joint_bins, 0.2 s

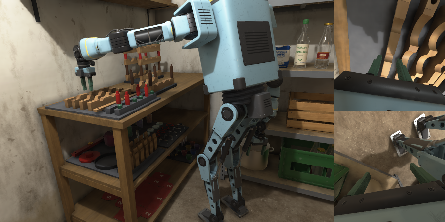R joints -5 15 -38 38 -157 5 -144, -26 -262 396, 6 14 -99, 30 94 15, 110. L joints 85 63 -72 48 84 -83 -78, 486 650 921, 1 -1 -100, -88 -47 0, 41. Torso joints 480. Base. Camera -788 950 1172, 79 -52 -32, -56 -83 -4

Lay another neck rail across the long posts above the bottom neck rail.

128 128 128 128 128 128 128 255 125 126 128 125 129 131 127 94 128 128 128 128
